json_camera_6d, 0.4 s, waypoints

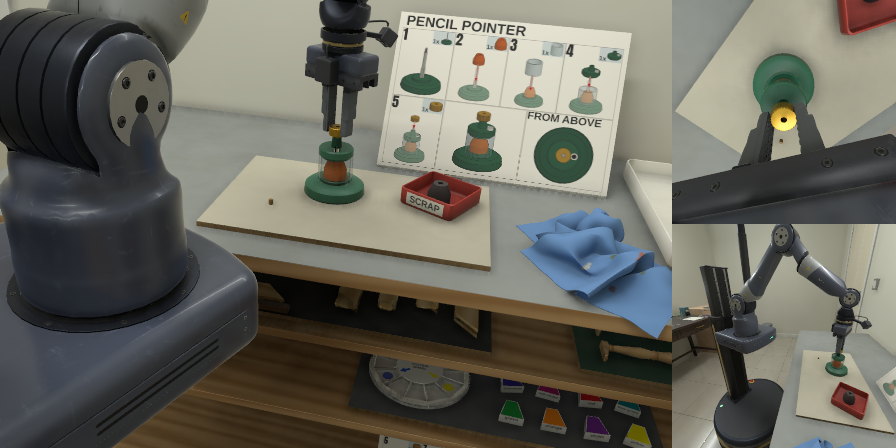R 3 -159 980, -6 88 47, 75 35 -56, 26. Base. Camera 451, 5 -88 -47
{"arm": {"position": [0.003, -0.159, 0.980], "rotation": [0.653, -0.319, 0.687, 0.755, 0.345, -0.558], "gripper": 0.026}, "base": [0.000, 0.000, 0.000]}

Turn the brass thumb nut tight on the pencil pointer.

{"arm": {"position": [0.003, -0.159, 0.980], "rotation": [0.998, 0.050, 0.030, 0.003, 0.466, -0.885], "gripper": 0.000}, "base": [0.000, 0.000, 0.000]}
